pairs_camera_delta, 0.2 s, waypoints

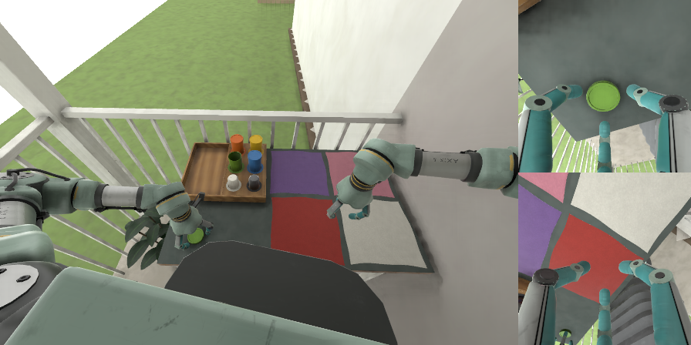R 259 118 614, 0 62 79, -5 78 -62, 49, tips 0 -33 147, 28 16 146, -28 17 146. L -227 213 687, 0 62 78, 100 -7 6, 73, tips 0 45 147, 38 -23 146, -38 -22 146. Base. Head 12 52. Camera 705, 0 -62 -79

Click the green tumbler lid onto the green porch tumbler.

R: position x=+0 y=+0 z=+0 grip=+1 thumb thumb_x=+0 thumb_y=+0 thumb_z=+0 index index_x=+0 index_y=+0 index_z=+0 middle middle_x=+0 middle_y=+0 middle_z=+0 | L: position x=-1 y=+3 z=+4 grip=+1 thumb thumb_x=+0 thumb_y=+0 thumb_z=+0 index index_x=+0 index_y=+0 index_z=+0 middle middle_x=+0 middle_y=-1 middle_z=+0 | base forward=+0 left=+0 turn_left=+0.0 | head pan=+0.1 tilt=+0.0
